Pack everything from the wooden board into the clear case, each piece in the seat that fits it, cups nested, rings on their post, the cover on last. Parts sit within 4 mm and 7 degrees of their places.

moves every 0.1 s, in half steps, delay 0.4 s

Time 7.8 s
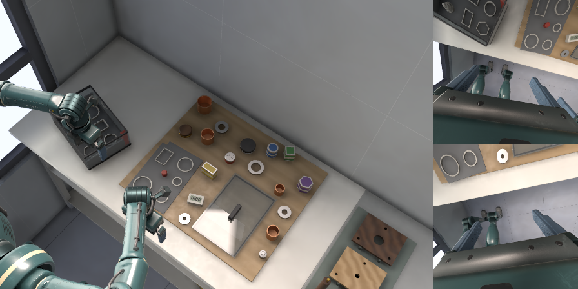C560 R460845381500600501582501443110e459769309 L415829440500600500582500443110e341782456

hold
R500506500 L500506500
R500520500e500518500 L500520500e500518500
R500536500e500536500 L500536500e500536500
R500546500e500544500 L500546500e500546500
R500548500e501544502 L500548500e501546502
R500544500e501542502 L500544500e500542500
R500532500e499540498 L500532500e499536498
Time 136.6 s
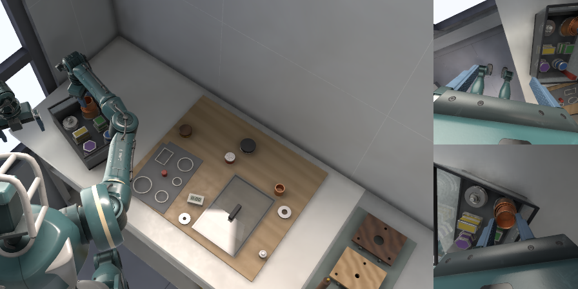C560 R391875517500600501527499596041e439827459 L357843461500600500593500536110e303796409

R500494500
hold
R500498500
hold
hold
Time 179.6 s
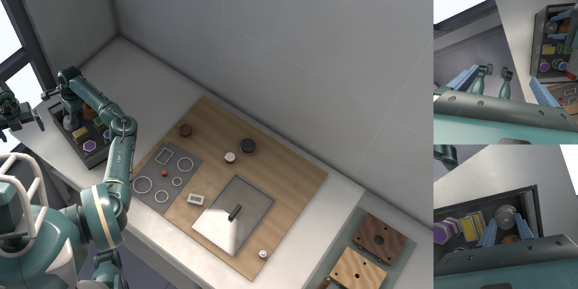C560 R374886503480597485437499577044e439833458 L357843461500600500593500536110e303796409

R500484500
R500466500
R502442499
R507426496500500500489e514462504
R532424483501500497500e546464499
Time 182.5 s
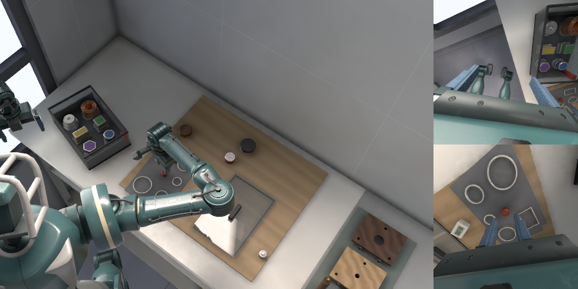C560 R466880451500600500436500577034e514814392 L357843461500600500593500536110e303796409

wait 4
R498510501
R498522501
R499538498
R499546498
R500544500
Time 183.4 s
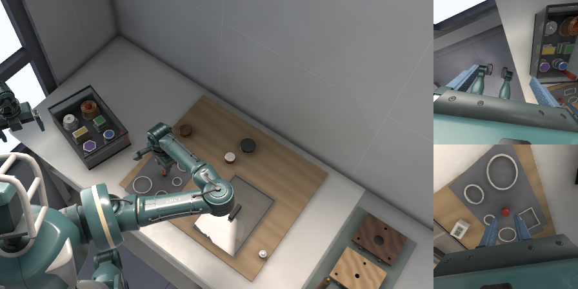C560 R466880451500600500437499577034e514814393 L357843461500600500593500536110e303796409

R498532501
R500524500
R500518500
R500510500
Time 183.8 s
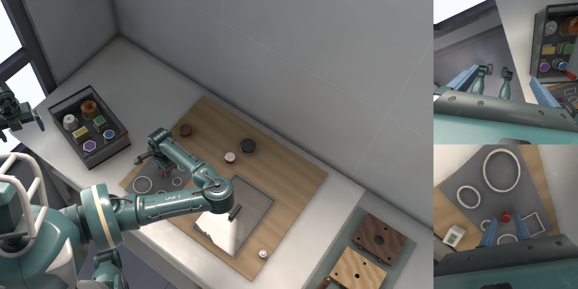C560 R466889451499600500436499577034e513814394 L357843461500600500593500536110e303796409

hold
hold
R500500500500500500476
hold
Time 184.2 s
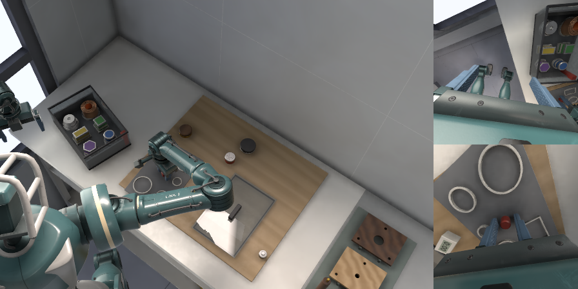C560 R465894451499600500437499577034e513814396 L357843461500600500593500536110e303796409

hold
hold
hold
hold
R500484500
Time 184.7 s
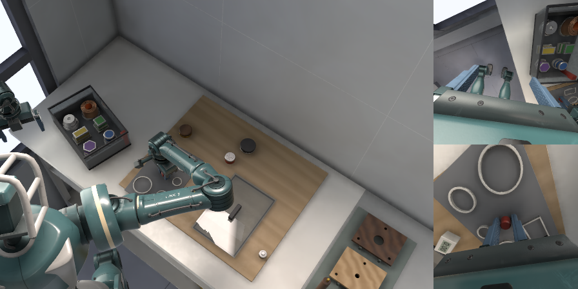C560 R465894451499600500437499577020e513814397 L357843461500600500593500536110e303796409

R499464503
R493436504500504500500
R486416509502510499500
R472420518502522499500
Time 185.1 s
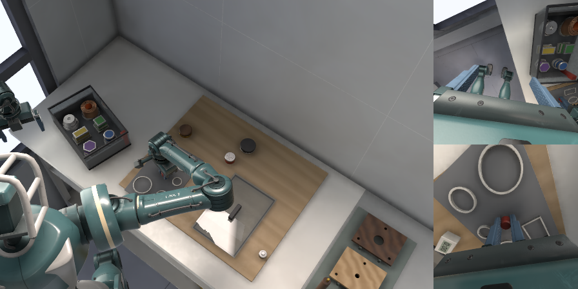C560 R465894451499600500437499577019e513814396 L357843461500600500593500536110e303796409

R460434526500532500500
R454454532500536500500
R452468533500536500500
R451478531502536499500
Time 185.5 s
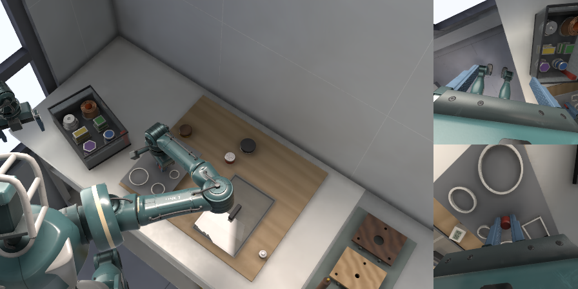C560 R464879453500600502441499581019e513814395 L357843461500600500593500536110e303796409

R452484533502536499500
R454486532503536501500
R453486531503536501500
R453486531501536502500
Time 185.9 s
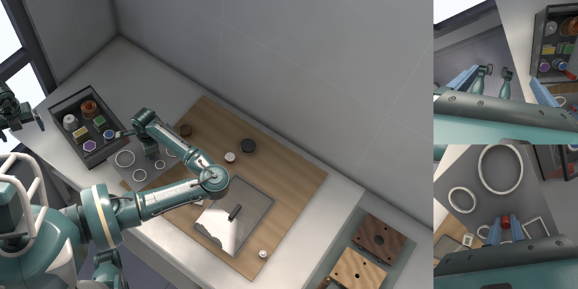C560 R454870459500600502465499594019e511817406 L357843461500600500593500536110e303796409

R452484533501538502500
R453484531502536499500e467502551
R451484531502536499500e466498549
R451486531503536501500
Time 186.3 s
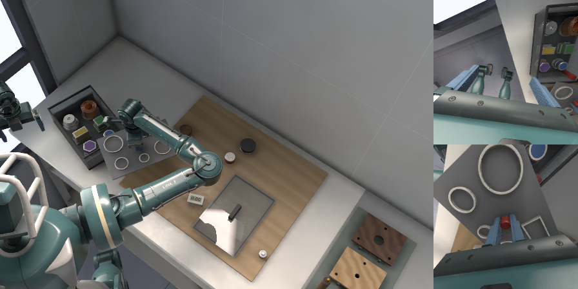C560 R443867466501600503492497600019e505820418 L357843461500600500593500536110e303796409

R453486531503536501500
R454484532503536501500
R453484531501536502500
R453486531501536502500
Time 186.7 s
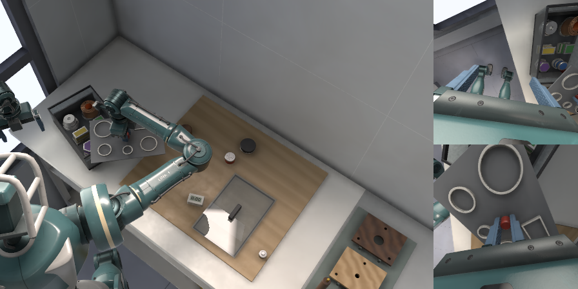C560 R433863473501600504520496598019e498821430 L357843461500600500593500536110e302796409

R453486531503536501500
R453486531503536501500
R451484531503536501500
R451484531503536501500
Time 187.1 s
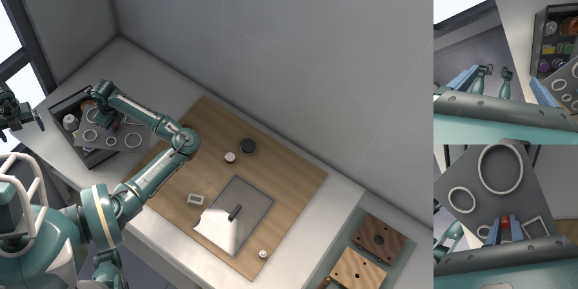C560 R422860479501600505547495588019e488822440 L357843461500600500593500536110e303796409

R454486532503536501500
R454490532501536502500e453488524
R451494531501538504500
R453500531503536503500
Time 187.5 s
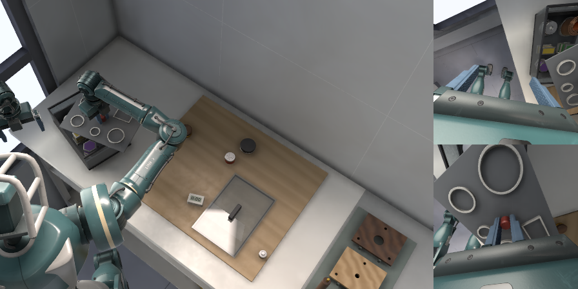C560 R412857486501600506569495572019e478821447 L357843461500600500593500536110e303796409

R457514529503534501500
R465544522503526501500
R477570514503516501500
R492566507500508500500
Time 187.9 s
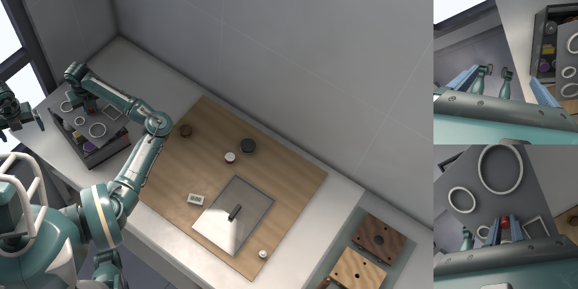C560 R401855493501600506587496550019e467819453 L357843461500600500593500536110e303796409

R498544501
R499520498
R500506500
hold
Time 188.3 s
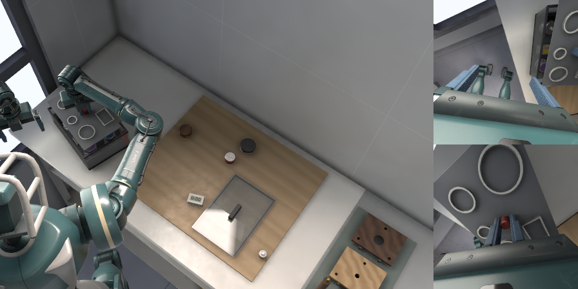C560 R395866497501600507594496534019e459823456 L357843461500600500593500536110e302796409

hold
hold
hold
hold
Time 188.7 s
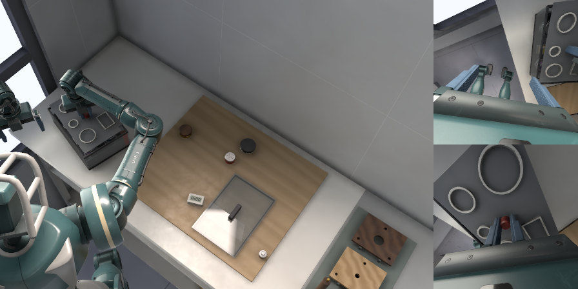C560 R395870497501600507594496534019e459826456 L357843461500600500593500536110e302796409

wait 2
R499498498
R500498494
R499500492
R499500492
R499500492
R501498491
R500500494498500501500
R499504498496500501500
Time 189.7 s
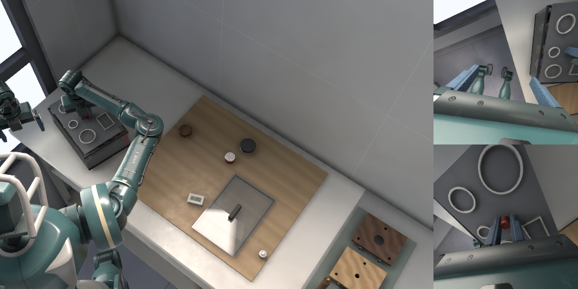C560 R394870496501600507594496534019e460826455 L357843461500600500593500536110e302796409

R500508500494500502500
R500508500492500503500
R500508500494500502500
R500506500
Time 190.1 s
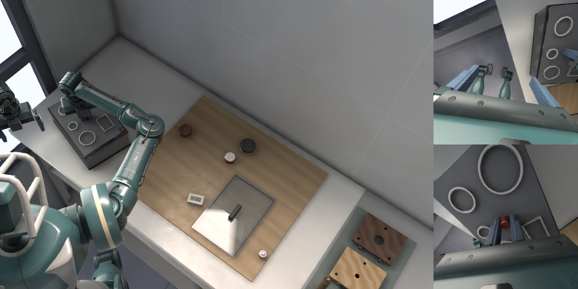C560 R395870495501600507594496534019e460826455 L357843461500600500593500536110e302796409

R500504500
R500504500
R500506500
R500508500
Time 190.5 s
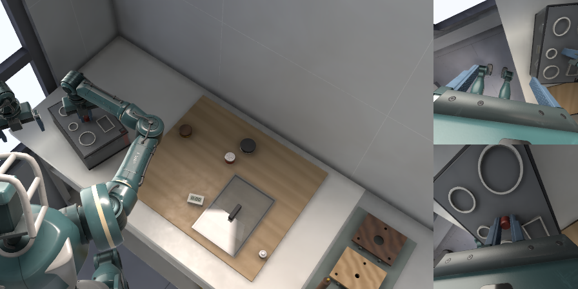C560 R395872495500600502594499534019e460827455 L357843461500600500593500536110e302796409

R500508500
R500508500
R500508500
R500510500
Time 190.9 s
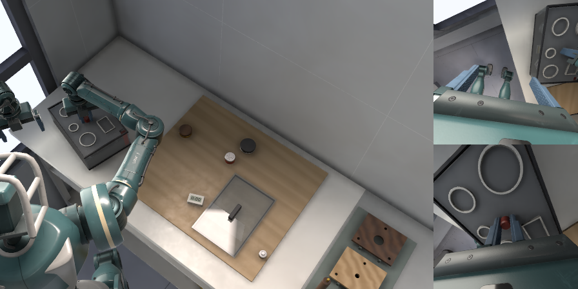C560 R394874495500600502594499534019e460828455 L357843461500600500593500536110e302796409

R500510500
R500508500
R500508500
R500508500
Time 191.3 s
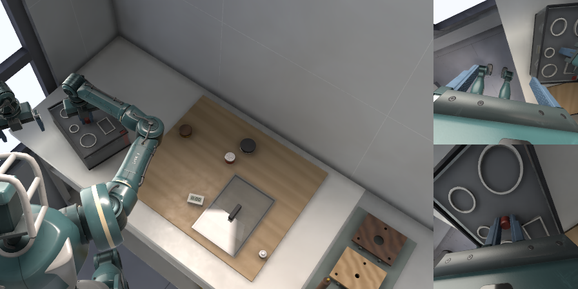C560 R394876495500600502594499534019e460829455 L357843461500600500593500536110e302796409

R500508500
R500508500
R501510497e504500499
R501510497e504500499
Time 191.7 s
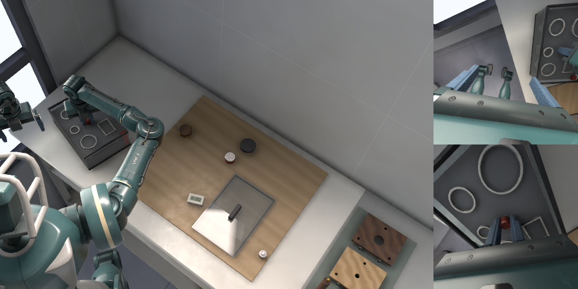C560 R394878495500600502594500534019e460830455 L357843461500600500593500536110e302796409

R500506500e504500499
Re502500499
hold
hold
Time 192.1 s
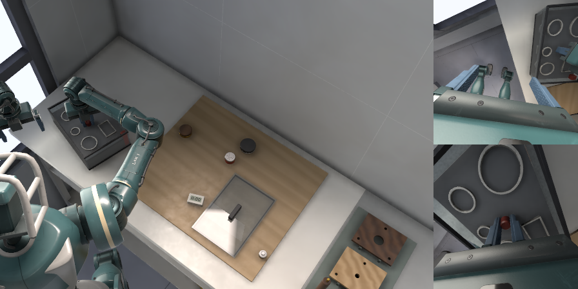C560 R395880495500600502594499534019e460831455 L357843461500600500593500536110e302796409

R500504500500500500513
hold
hold
hold
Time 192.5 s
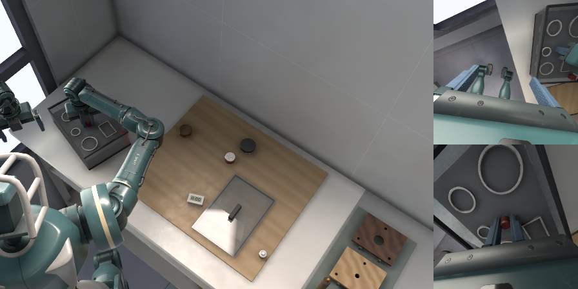C560 R395881495500600502594500534019e460830455 L357843461500600500593500536110e303796409

hold
hold
R503490503
R505472503
R511448501
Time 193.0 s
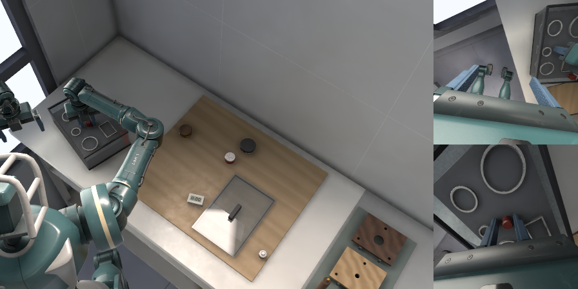C560 R394881494499600502594500534031e460831455 L357843461500600500593500536110e302796409

R527436497500502500540
R561448494500506500540
R594474490500508500540
R608492489500506500533e587490458
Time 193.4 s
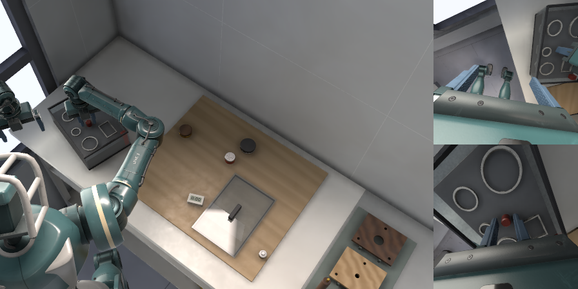C560 R395877495500600502594500534032e460829455 L357843461500600500593500536110e303796409

R608500489500506500500e583490453
R610504488498508501500
R608506489498508501500
R610506488499508498500
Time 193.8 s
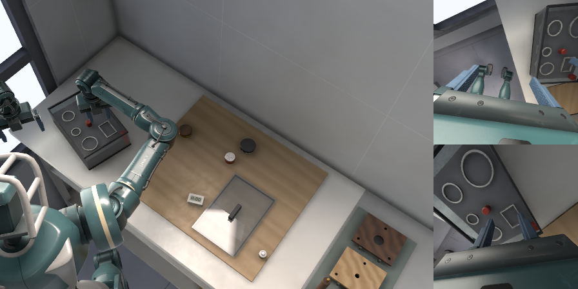C560 R410868493500600502595500530055e470826451 L357843461500600500593500536110e303796409

R608504489499508498500
R610504488500508500500
R610504488500506500500
R608504489500506500500
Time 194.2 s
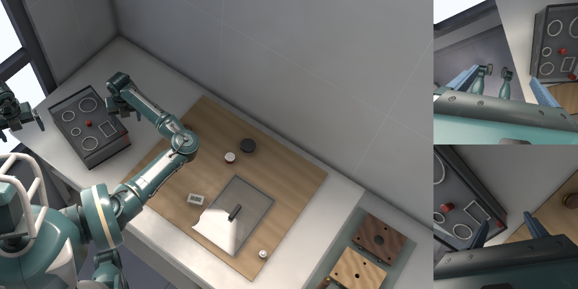C560 R434869491500600502597500524075e488824440 L357843461500600500593500536110e303796409

R606504490499508498500
R608504489499508498500
R608504489500508500500
R610504488500508500500
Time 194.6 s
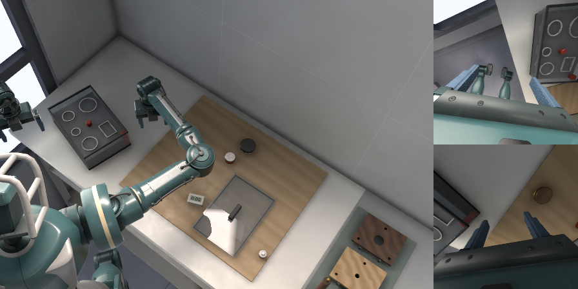C560 R458870489500600501598500519075e500823427 L357843461500600500593500536110e303796409

R610504488500508500500
R610504488499508498500
R610504488499508498500
R610504488500506500500
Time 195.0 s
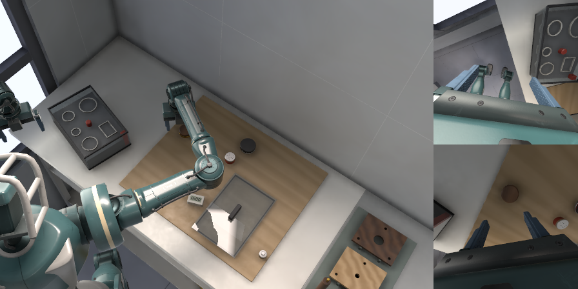C560 R482871487500600501599500513075e507820416 L357843461500600500593500536110e303796409

R611506490500506500500
R609506491499508498500
R608506489499508498500
R602514489499508498500
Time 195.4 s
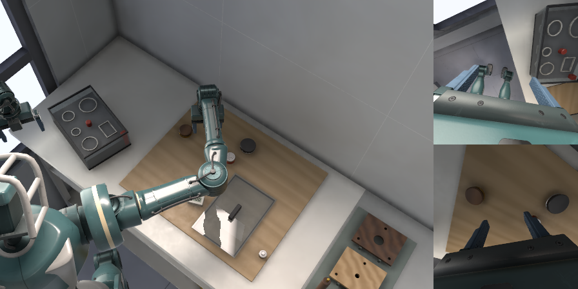C560 R506872485500600500600500508075e510818409 L357843461500600500593500536110e303796409

R594526490502506499500
R561534494502504499500
R527534499499502498500
R509522501
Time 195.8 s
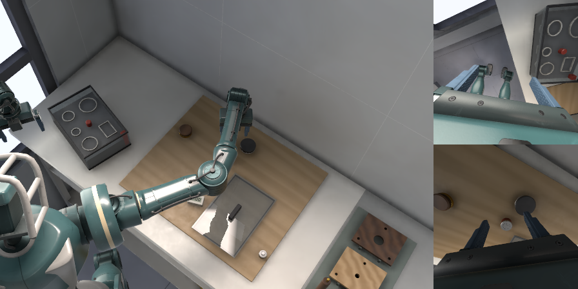C560 R530874483499600499600501502075e509818410 L357843461500600500593500536110e303796409

hold
hold
hold
hold
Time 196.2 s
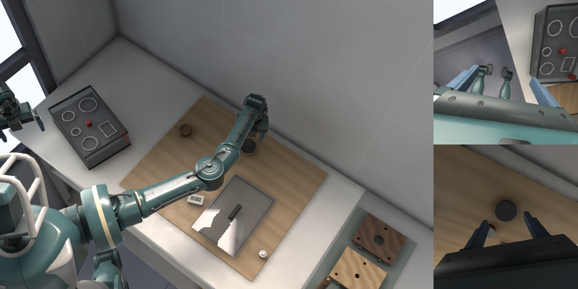C560 R541881482499600499600501500075e507821415 L357843461500600500593500536110e303796409

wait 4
R498510501
R498520501
R498532501
R501540502
R500538500
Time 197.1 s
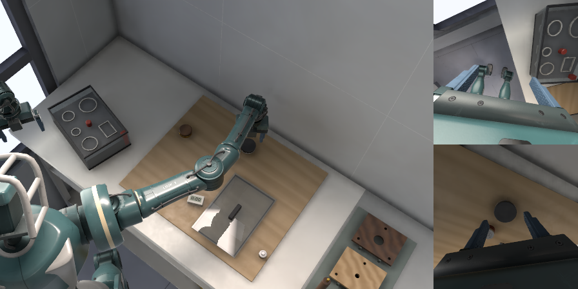C560 R541881482500600499600500500075e507821415 L357843461500600500593500536110e303796409

R500528500
R500520500
R500516500
R498510501
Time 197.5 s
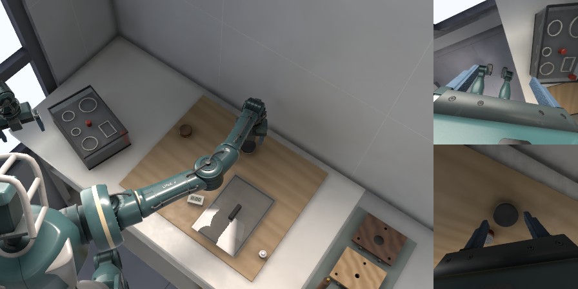C560 R541887482499600499600501500075e506822416 L357843461500600500593500536110e303796409

hold
R500500500
R500500500500500500479
R500500500
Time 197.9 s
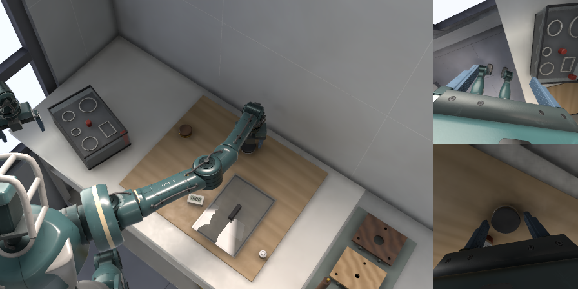C560 R541893482499600499600501500075e506823417 L357843461500600500593500536110e303796409

hold
hold
hold
hold
